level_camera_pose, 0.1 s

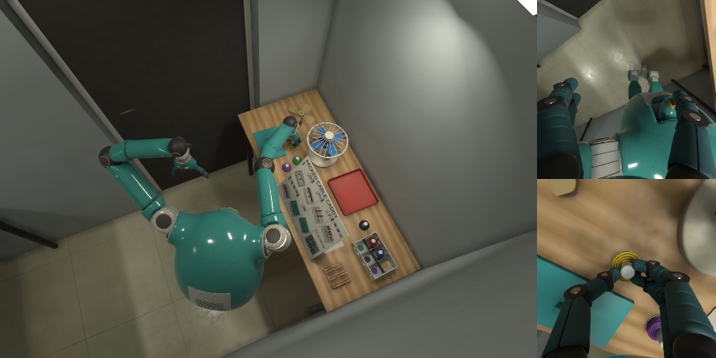R 156 1636 945, 14 98 13, 79 -3 -62, 13, tips 0 -16 146, 12 15 147, -12 13 147. L -323 1333 606, 0 100 -1, 99 0 -17, 126, tips 0 75 145, 12 -74 147, -12 -74 147. Base. Camera 1681, 1 92 40, 100 -1 0
R539909486514598513579497438013t500500500i500500500m500500500 L419833402500600499599500483126t500500500i500500500m500500500 B500500500

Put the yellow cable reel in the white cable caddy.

R539909486513598513579497439000t500519491i500487495m500486494
